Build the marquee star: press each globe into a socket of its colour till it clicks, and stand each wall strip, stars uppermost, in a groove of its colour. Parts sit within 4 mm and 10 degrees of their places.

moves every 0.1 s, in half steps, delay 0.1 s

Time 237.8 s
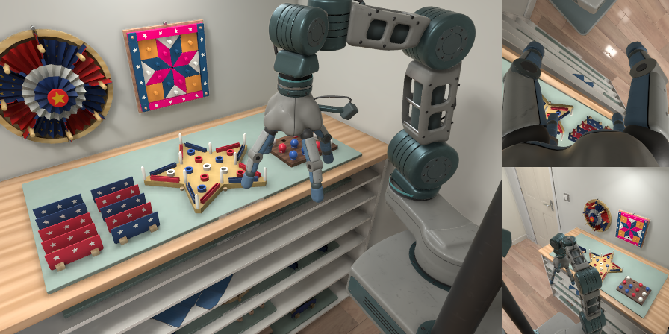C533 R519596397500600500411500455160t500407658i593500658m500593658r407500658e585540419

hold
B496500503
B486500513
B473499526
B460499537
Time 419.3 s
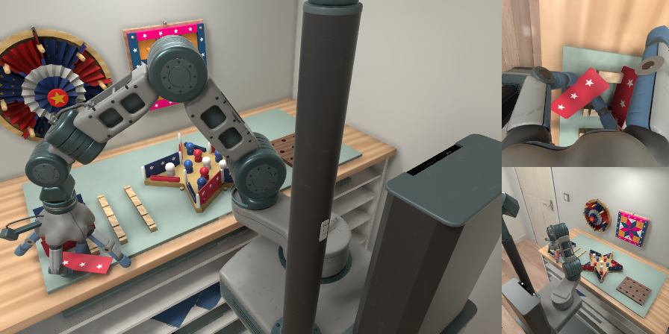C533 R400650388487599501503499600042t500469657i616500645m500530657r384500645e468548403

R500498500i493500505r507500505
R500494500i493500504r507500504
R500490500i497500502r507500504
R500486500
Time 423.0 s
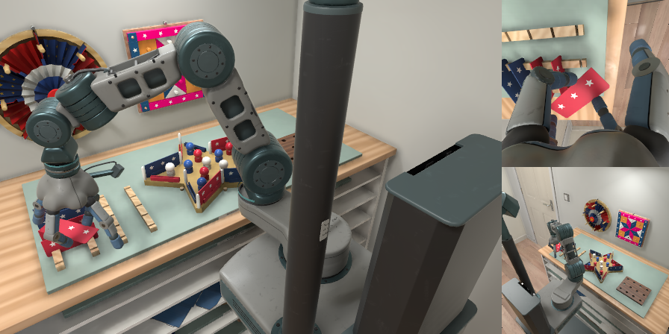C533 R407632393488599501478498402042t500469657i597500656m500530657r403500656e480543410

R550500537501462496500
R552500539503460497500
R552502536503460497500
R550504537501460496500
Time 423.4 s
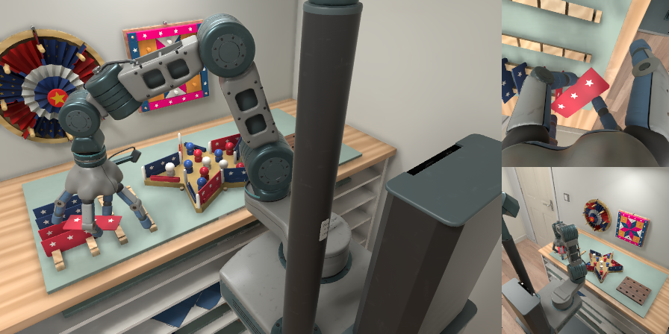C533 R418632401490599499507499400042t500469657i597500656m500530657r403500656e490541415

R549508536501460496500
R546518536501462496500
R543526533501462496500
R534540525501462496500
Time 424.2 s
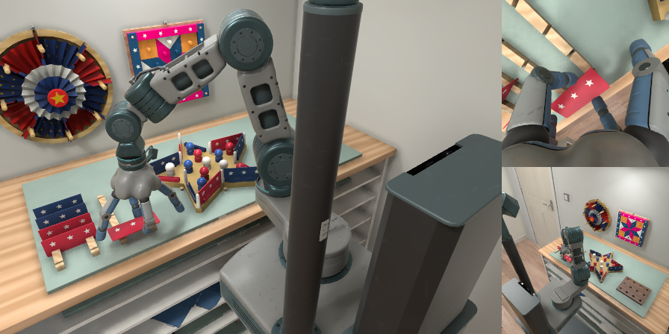C533 R434643412496600497556500417042t500469657i597500656m500530657r403500656e496541421

R500512500
hold
hold
Rm500489496
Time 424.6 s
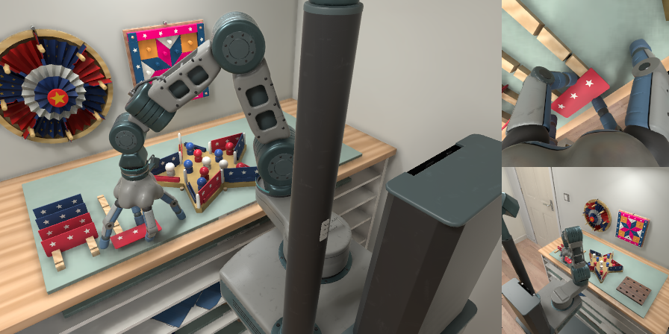C533 R434650412496600497557500418042t500469657i597500656m500530657r403500656e494541421

Rt500504499m500495498
Rt500499500m500501500
Rt500497500m500502500
Rm500502500
hold
Ri503500498m500502500r497500498
Ri513500493r485500492
R500498500i515500491r482500489
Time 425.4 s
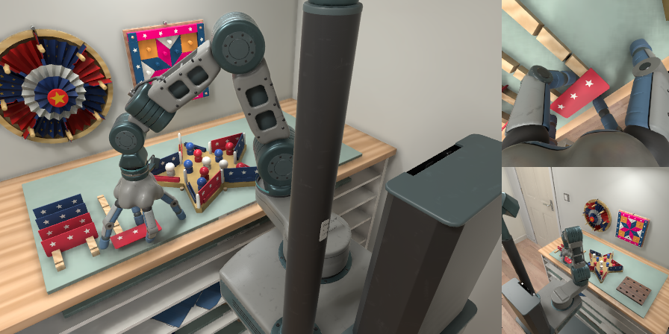C533 R434650412496600497557500418048t500466657i599500655m500533657r402500655e494541421

R500492500i519500488m500501500r484500490
R500486500i515500490r486500490
R496480496503500497500i511500491r490500492
R489476492505500491500r493500494
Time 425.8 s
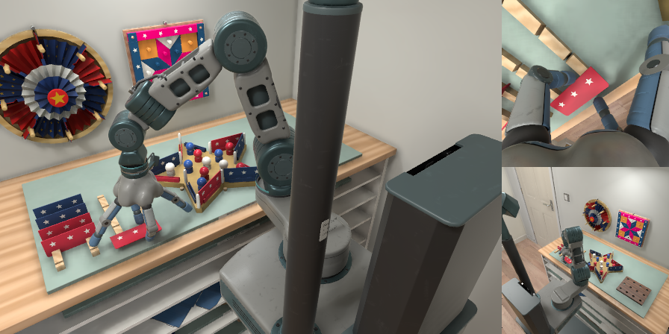C533 R434648412496600497557500418049t500466657i619500642m500534657r382500643e495541421

R489482492505500491500i503500497r496500497
R493492496
Rr499500499
hold
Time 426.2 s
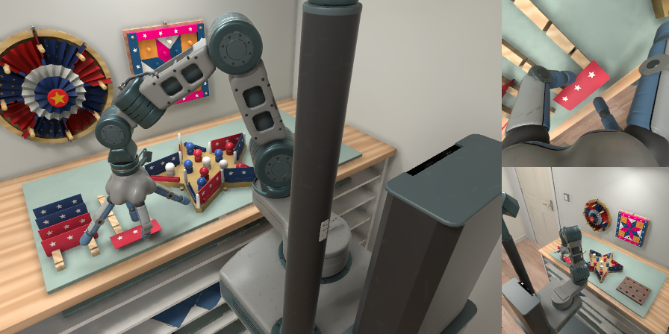C533 R432645411500600500557500418050t500466657i623500639m500534657r376500638e492541420

hold
R484502502m500499500
R469504503t500503499i499500500m500494498r501500501
R475508503t500503500i501500499m500497500r501500500
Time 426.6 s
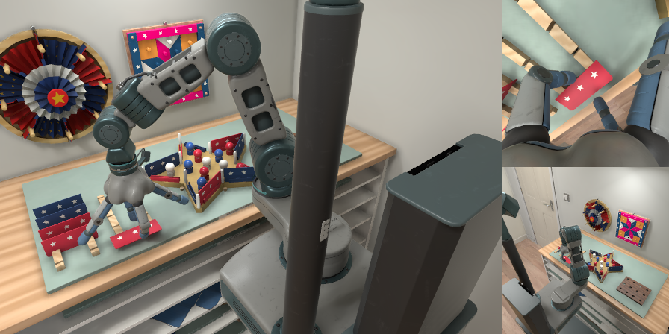C533 R430645411500600500557500418049t500466657i624500639m500534657r376500638e491542420

R492512500t500502500i499500500m500496499
R500512500t500501501i501500499m500501501r499500499
R500514500t500502499i499500501m500497499r500500501
R500514500t500499500i501500499m500501500r499500500
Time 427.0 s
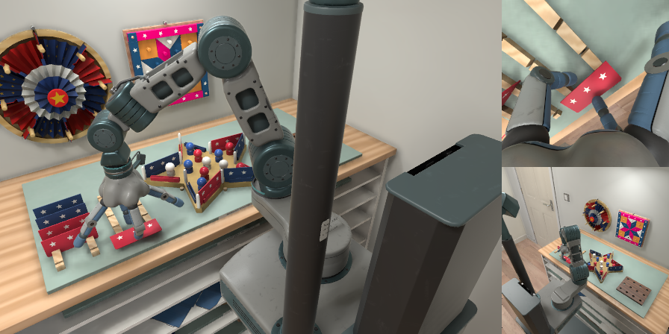C533 R428647412500600500557500418043t500468657i623500639m500530657r377500638e488543419

R503512500t500500501m500501500
R500508500t500499501m500502501
R500506500
hold
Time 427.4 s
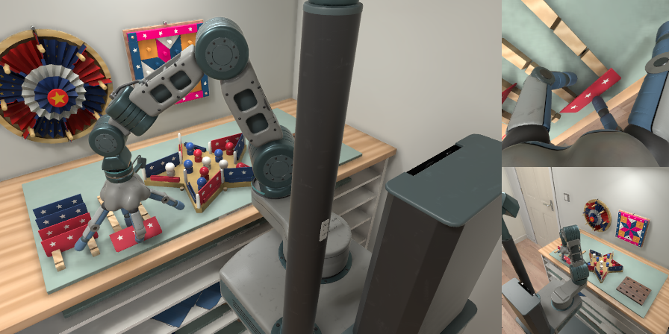C533 R428650412500600500557500418044t500468658i624500638m500531657r376500638e486543419

hold
hold
R504500496t500512500
R507500490
R510498487t500513500
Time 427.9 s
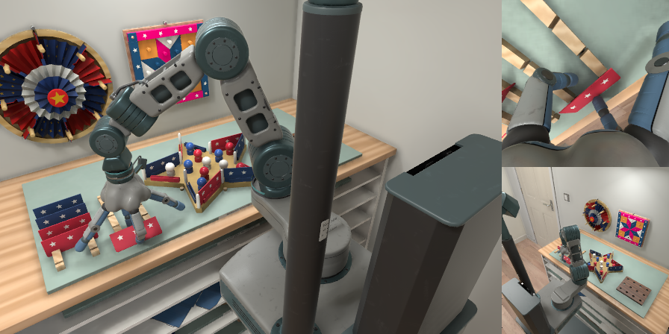C533 R428650411500600500557500418039t500474658i624500638m500532657r376500638e486543419

R508496486t500501499i500500501m500494499
R510492487t500502498i498500502m500488497r503500503
R510488487t500503500i500500501m500490500r501500500
R510484487t500504501m500490501
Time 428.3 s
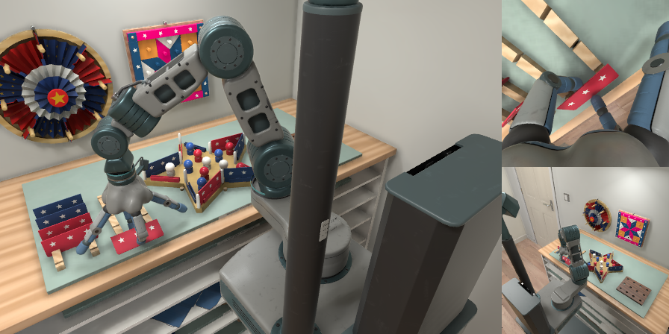C533 R430649408500600500557500418028t500480657i624500638m500527657r376500638e488543418

R508480489t500501501i501500499m500495502
R510482490t500504499i499500501m500496499
R511482491t500501500i500500499m500497500r499500499
R514486500t500503499i499500500m500496498
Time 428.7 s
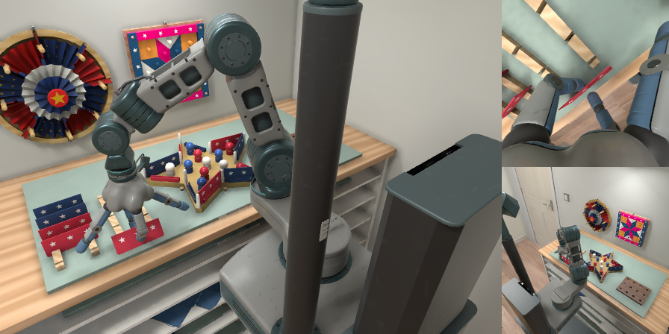C533 R432645406500600500557500418014t500485657i624500639m500518657r377500639e491541418

R516488507t500499501i501500499m500499501
R510494507t500499500
hold
hold
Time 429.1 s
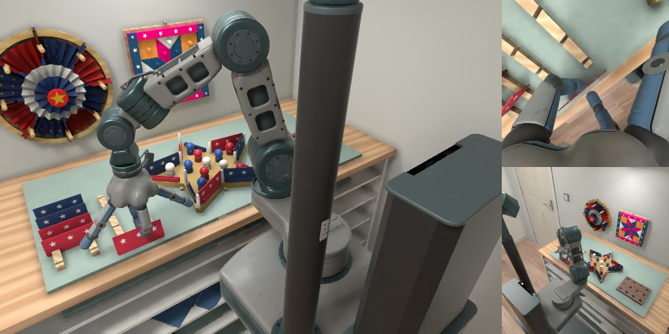C533 R435643406500600500557500418013t500485657i624500638m500516658r376500638e495540419

hold
hold
hold
hold
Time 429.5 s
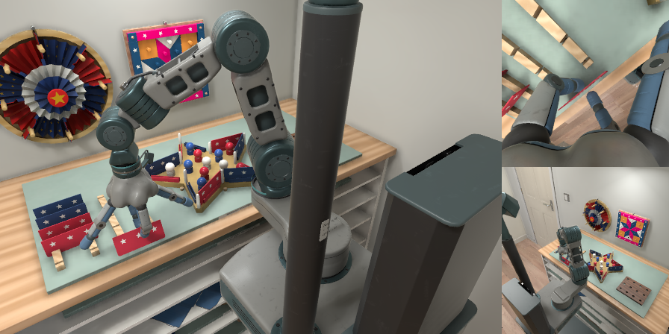C533 R435643406500600500557500418013t500484657i625500637m500517658r376500638e495540419

hold
hold
hold
hold
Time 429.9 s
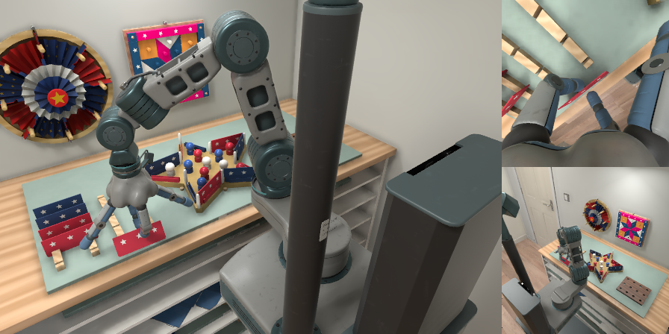C533 R435643406500600500557500418013t500484657i625500637m500517658r376500638e495540418

hold
hold
hold
hold
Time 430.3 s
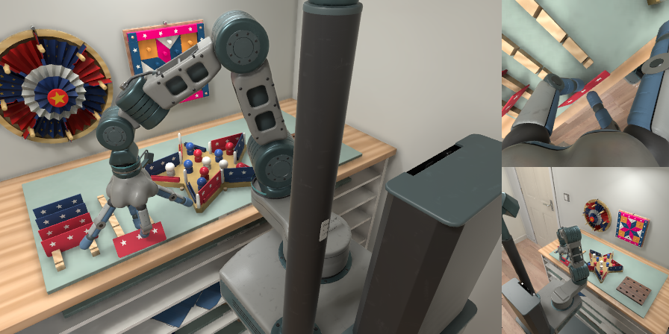C533 R435643406500600500557500418013t500484657i625500637m500517658r376500638e495540418

R501496499
R504494496
R507494493
R507494490
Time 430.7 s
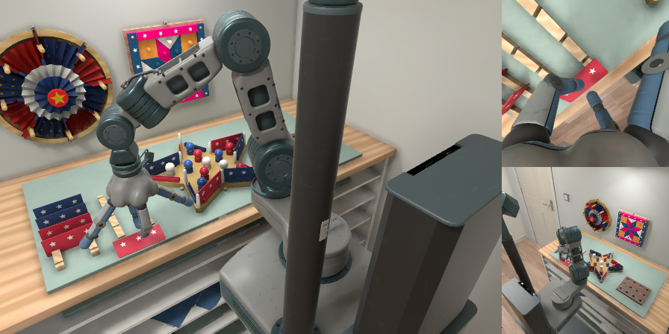C533 R435643406500600500557500418013t500484657i625500637m500517658r376500638e495540419

R507492490
R508492489
R508494489
R507496490
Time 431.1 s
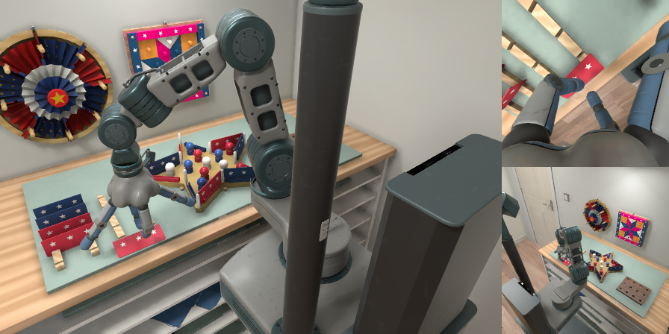C533 R437641404500600500557500418013t500484657i625500637m500517658r376500638e497540418

R505498491
R505498491
R504504496
R500510500
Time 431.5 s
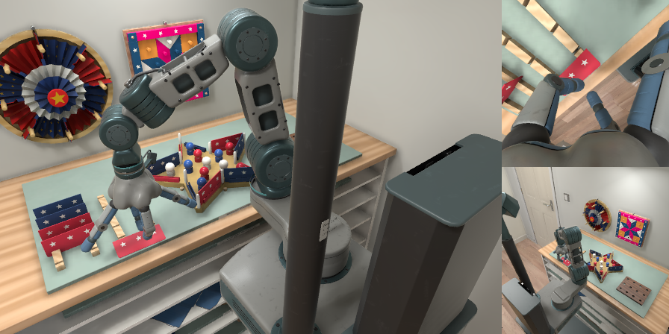C533 R438641402500600500557500418013t500484657i625500637m500517658r376500638e498539418

R499514501
R500512500
hold
R500502500
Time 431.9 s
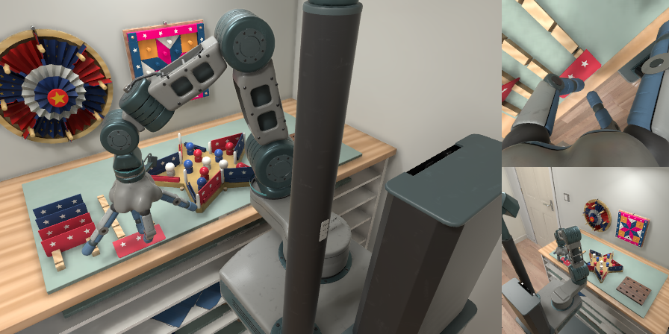C533 R438643402500600500557500418013t500484657i625500637m500517658r376500638e497540418

hold
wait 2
R490500507t500488500m500511499
R479502513t500481500m500518499
R473506516m500516500
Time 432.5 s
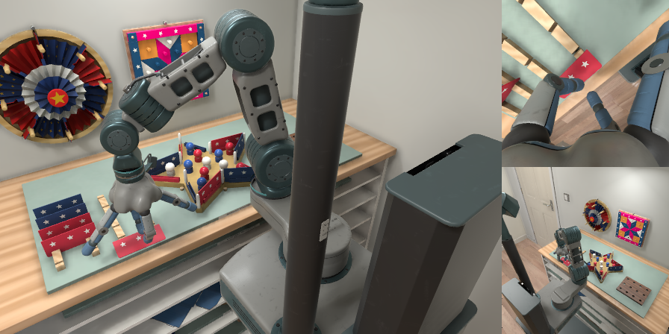C533 R438643402500600500557500418014t500484657i625500637m500517658r376500638e496540418

R475512515m500510500
R485520510
R494528506
R500528503
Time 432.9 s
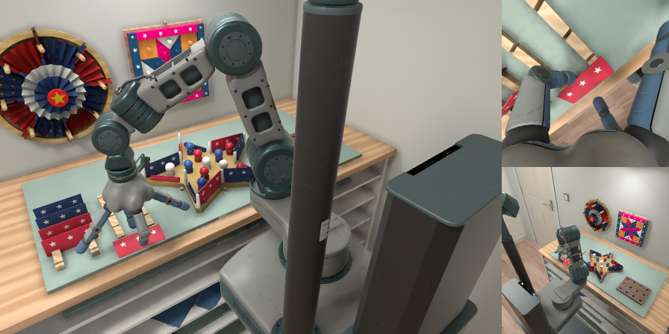C533 R432645405501600500557500418049t500466657i625500637m500533657r376500638e491541417

R499524501
R496514504
R493504510
R489502517
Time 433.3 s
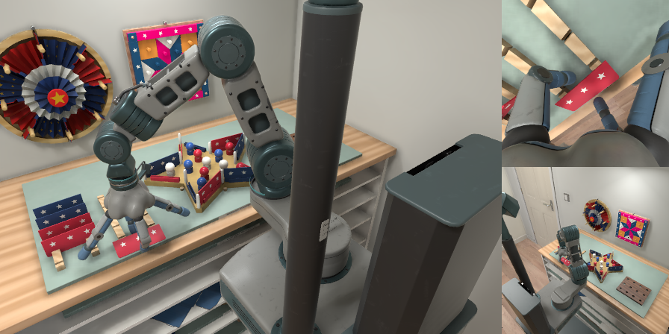C533 R432651406500600500557500418049t500466657i625500637m500534657r376500638e488542417

R486502523e496510513
R486500523t500498501
R488502521t500500501i499500501m500494498
R492502514t500509497i496500504m500478493r502500502
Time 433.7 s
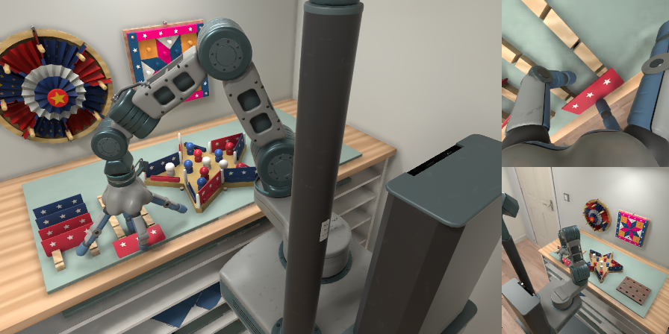C533 R429650409500600500557499418058t500466657i625500637m500543659r376500638e487544419

Rt500517493i494500506m500462486r505500504
Rt500522489i493500506m500451478r507500506
R495502509t500515492i493500506r507500506
Rt500505497i493500505m500456479r507500505
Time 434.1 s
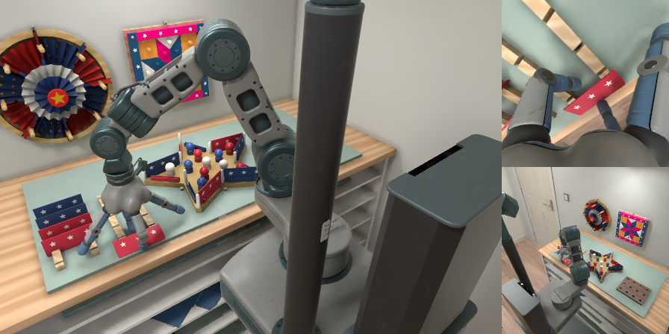C533 R429651409501600499558498418042t500482651i619500642m500543659r380500642e487544419

R490500519t500478510i507500494m500492499r494500494
Rt500475510i508500493m500491498r492500493
Rt500480508i509500493m500488498
R499502504t500492502m500484496
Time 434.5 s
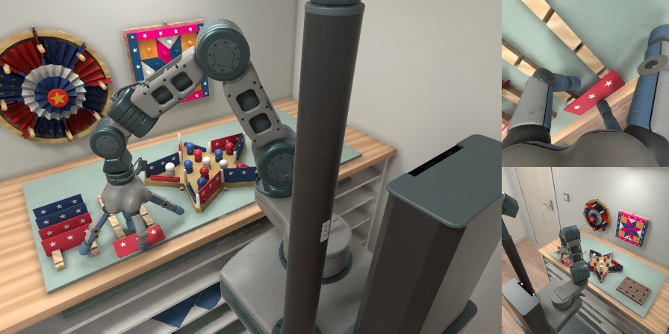C533 R429650410501600499557498418057t500471656i620500641m500547660r380500641e487544419

R507502493m500480495
R511500486t500507498i499500500m500479494r501500501
R511500486t500518493i496500503m500469488r506500506
R507498493t500524490i493500506m500463483
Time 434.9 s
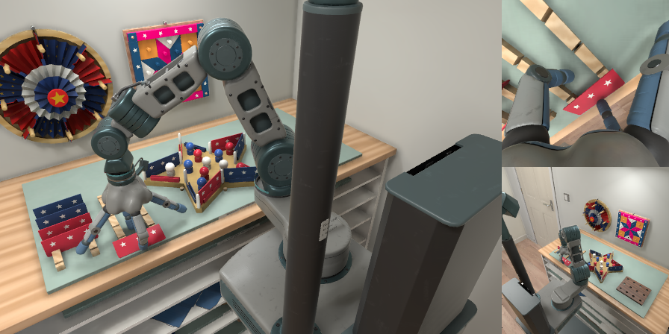C533 R430650409500600500557499418058t500464657i624500638m500541658r376500638e488544419

Rt500493502i502500499m500506502r498500498
R501498496m500518508r496500496
hold
Rm500511504
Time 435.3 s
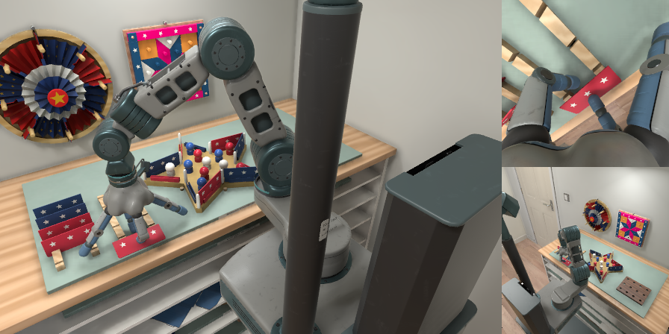C533 R431650408500600500557500418037t500470656i623500640m500526654r378500640e488543418

R499500501m500504501
R499500504
R497500506
R495500509
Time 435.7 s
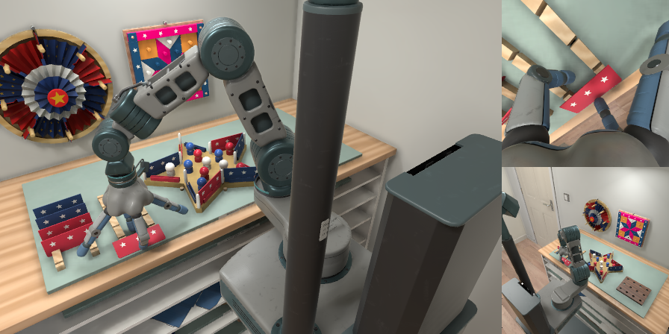C533 R431650408500600500557500418053t500464657i624500638m500536658r376500638e488543418

R493500510
R493500510
R493500510
hold
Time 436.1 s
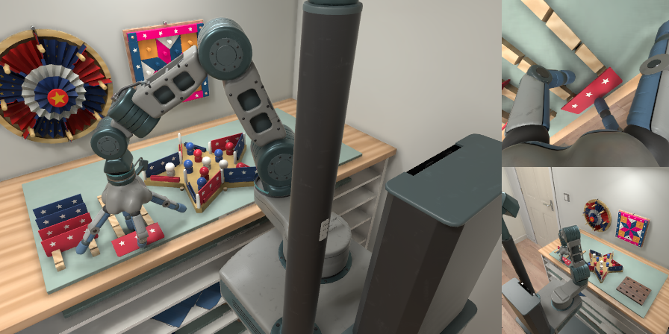C533 R429650410500600500557500418054t500464657i624500638m500537658r376500638e488544419

hold
hold
R504500496t500510500m500489500
R507500490t500511500m500487500
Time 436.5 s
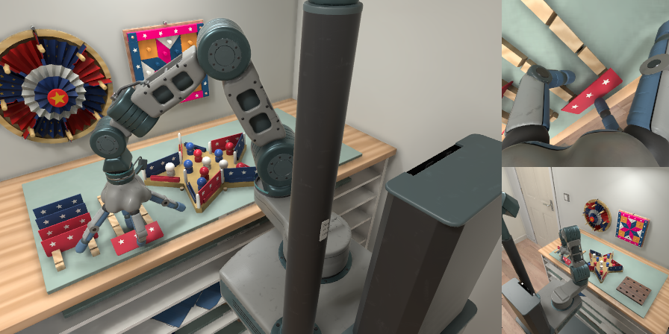C533 R429650410500600500557500418054t500464657i624500638m500537658r376500638e487544419

R505500491t500512500m500487500
Rt500512500m500487499
Rt500503499m500494498r500500501
Rt500510495i497500502m500482492r503500503
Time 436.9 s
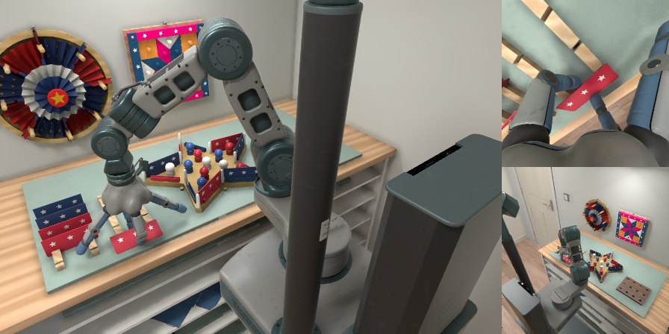C533 R430650409500600500557500418027t500478657i624500638m500524658r376500638e488543419

Rt500516491i494500505m500474485r506500505
Rt500514493i493500506m500478488r507500506
Ri493500505r507500505
R501500499t500506497i493500505m500488493r507500505
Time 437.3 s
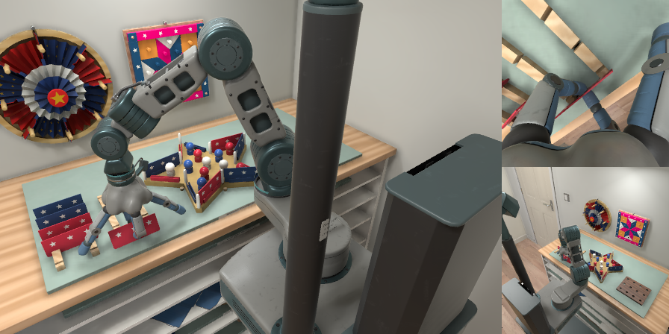C533 R430650409500600500557500418000t500490652i619500642m500507650r381500642e488544419

R504498496i493500505m500489493r507500505
R508498491t500504498i493500505m500492495r507500505
R510496487t500503499i493500505m500494497r507500505
R507492487t500502500i493500504m500495498r507500504
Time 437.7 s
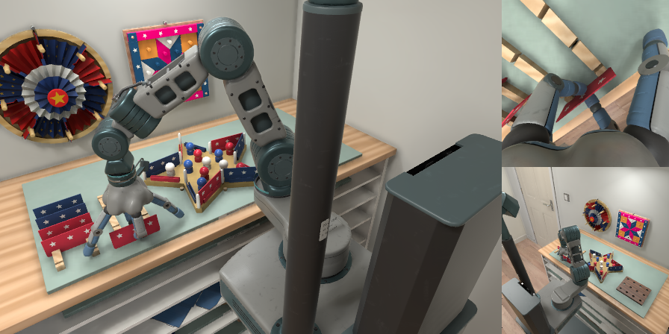C533 R430650408500600500557500418000t500490652i612500647m500506651r388500647e488543418

R507490490i493500504m500496498r507500504
R507492493i492500504r507500504
R504492496i493500504r507500504
R501492499i494500503m500495498r506500503
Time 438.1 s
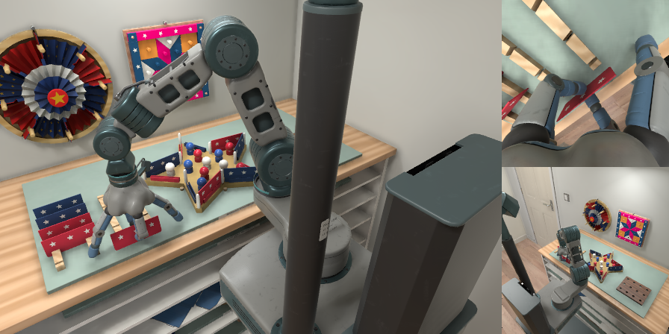C533 R432648406500600500557500418000t500490653i603500653m500507652r397500653e490542418

Rm500496498
Rt500502500
hold
Rm500495497
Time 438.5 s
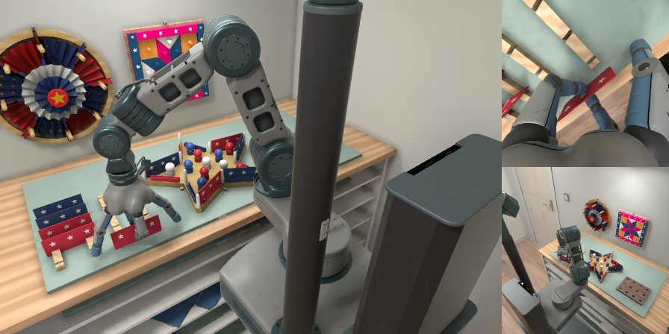C533 R432647405500600500557500418000t500490653i598500656m500507652r402500656e491542418

R500498500t500503499
R503490503504500504500
R507484507509500508500
R507484518513500510500
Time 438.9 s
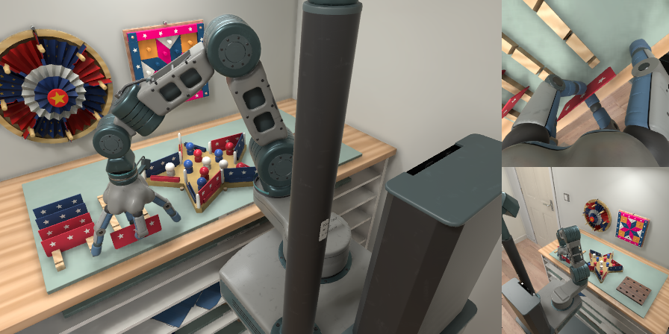C533 R432647406499600501557501418000t500490654i597500656m500507652r403500656e492542418

R503490528513500510500
R499498535509500505500
R498504534506500503500
R498506523m500495498
